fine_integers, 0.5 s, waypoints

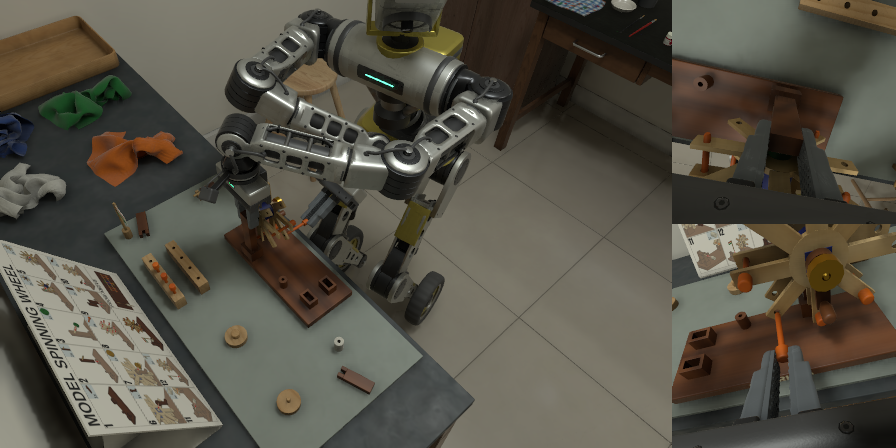R 392 21 91, 86 -19 -48, -23 -97 -2, 10. L 499 -52 145, 3 0 -100, -23 -97 0, 25. Base. Camera 944 473 938, -52 -36 -77, -59 81 2
39204,2120,9064,26001,-3195,15534,996,49901,-5217,14490,-31197,3587,-469,2488,0,0,0

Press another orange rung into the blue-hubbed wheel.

42009,1453,9132,26011,-3196,15511,0,49723,-5228,14288,-31177,3661,-256,9,2,0,-4
